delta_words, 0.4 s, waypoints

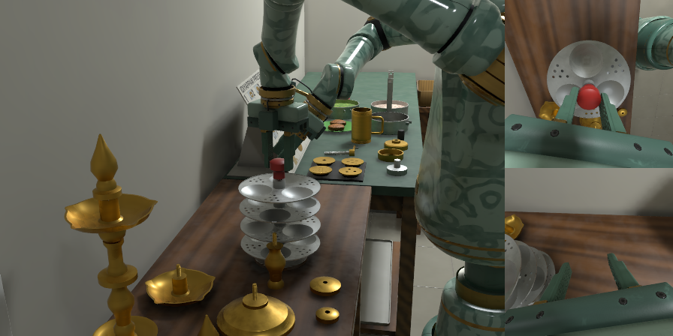R 49 427 1314, -63 77 -7, -10 0 100, 60. L 39 381 1112, 0 100 0, 84 0 -54, 34. Base. Camera 593, -1 33 94, 100 4 0

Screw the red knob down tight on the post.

R right 0 L down 3 cw 48 close 10 B500500500
